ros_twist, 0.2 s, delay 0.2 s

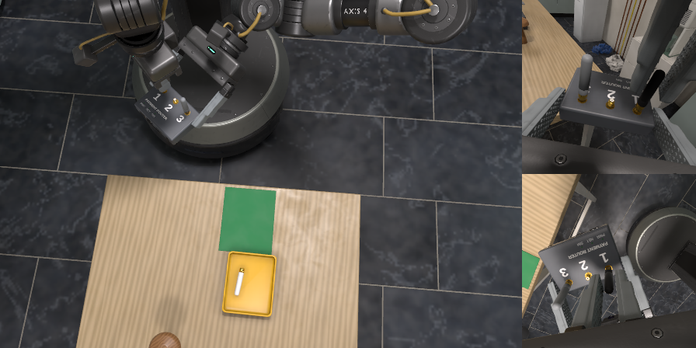R 459 42 183, 0 0 -100, -74 -67 1, 16. L 475 69 136, 71 -60 -38, -65 -76 0, 100. Camera 838 244 910, -30 -2 -95, -8 100 0

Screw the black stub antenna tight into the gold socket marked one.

right_twist: {linear: {x: 0.002, y: 0.001, z: -0.002}, angular: {x: 0.00, y: 0.00, z: -0.01}}
right_gripper: {position: 0.001}
left_twist: {linear: {x: 0.000, y: 0.000, z: 0.000}, angular: {x: 0.00, y: 0.00, z: 0.00}}
left_gripper: {position: 0.090}
